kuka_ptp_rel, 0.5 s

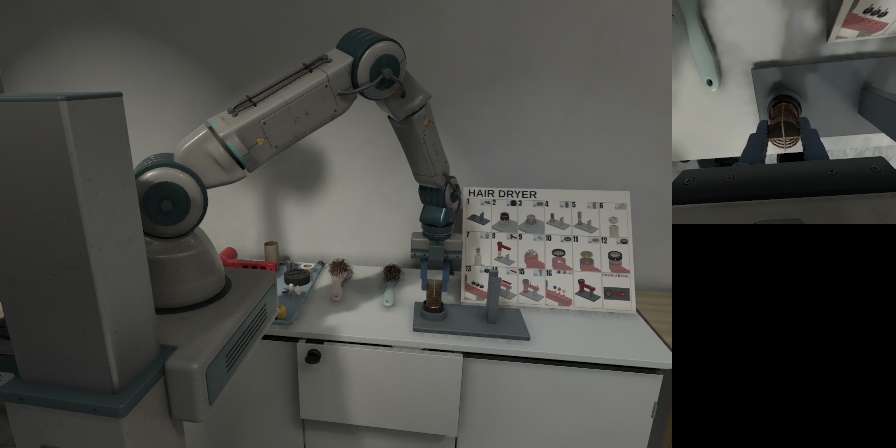R joints 60 56 20 92 -27 37 -28, 443 -408 89, 1 0 -100, 2 -100 0, 35. Torso joints 585. Base. Camera -568 -400 557, 93 20 -31, 21 -98 -2

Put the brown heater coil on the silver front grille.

PTP_REL {A1 -0.24, A2 0.85, A3 -0.35, A4 -0.35, A5 -0.15, A6 -0.55, A7 0.07}
GRIP(28.6)
